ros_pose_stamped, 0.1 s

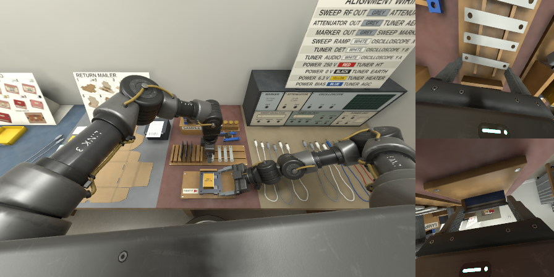R 326 -85 43, 6 82 -57, -100 8 1, 95. L 495 -46 29, 0 0 -100, -99 13 0, 95. Base. Head -4 54. Camera 123 -6 670, 58 -4 -81, -8 -100 0
right_pose: {position: {x: 0.3265, y: -0.0854, z: 0.0428}, orientation: {x: -0.599, y: 0.652, z: 0.317, w: 0.339}}
right_gripper: {position: 0.0954}
left_pose: {position: {x: 0.4945, y: -0.0461, z: 0.0287}, orientation: {x: -0.661, y: 0.751, z: 0.000, w: 0.000}}
left_gripper: {position: 0.0949}
base: {forward: 0.0000, left: 0.0000, turn_left: 0.000}
head: {pan: -0.077, tilt: 0.944}

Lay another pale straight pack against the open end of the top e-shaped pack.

right_pose: {position: {x: 0.3269, y: -0.0816, z: 0.0427}, orientation: {x: -0.598, y: 0.652, z: 0.317, w: 0.340}}
right_gripper: {position: 0.1054}
left_pose: {position: {x: 0.4927, y: -0.0461, z: 0.0485}, orientation: {x: -0.660, y: 0.751, z: 0.000, w: 0.001}}
left_gripper: {position: 0.0840}
